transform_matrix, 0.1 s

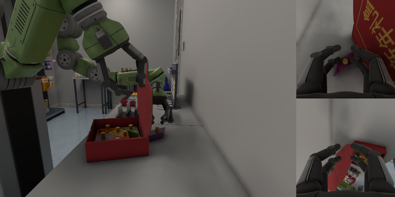R 541 -210 1029, 37 38 -85, -80 -33 -50, 24, tips 18 -20 146, 18 20 147, -18 20 147, -18 -20 146. L 570 49 848, 12 -74 -66, -99 -15 -1, 24, tips 18 20 146, 18 -20 147, -18 -20 147, -18 20 147. Base. Camera 654 -579 1083, -19 96 -23, 98 20 1
right matrix: 0.468 -0.801 0.374 0.541 -0.866 -0.331 0.375 -0.210 -0.177 -0.499 -0.848 1.029; gripper: 0.024; thumb: 0.018 -0.020 0.146; index: 0.018 0.020 0.147; middle: -0.018 0.020 0.147; ring: -0.018 -0.020 0.146
left matrix: 0.096 -0.988 0.118 0.570 -0.651 -0.152 -0.743 0.049 0.753 -0.006 -0.658 0.848; gripper: 0.024; thumb: 0.018 0.020 0.146; index: 0.018 -0.020 0.147; middle: -0.018 -0.020 0.147; ring: -0.018 0.020 0.147
base: 0.000 0.000 0.000

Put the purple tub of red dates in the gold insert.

right matrix: 0.468 -0.801 0.374 0.540 -0.866 -0.331 0.375 -0.210 -0.177 -0.499 -0.848 1.029; index: 0.018 0.020 0.146; middle: -0.018 0.021 0.147
left matrix: 0.097 -0.988 0.117 0.569 -0.651 -0.152 -0.743 0.050 0.753 -0.004 -0.658 0.831; thumb: 0.018 0.020 0.147; ring: -0.018 0.021 0.147
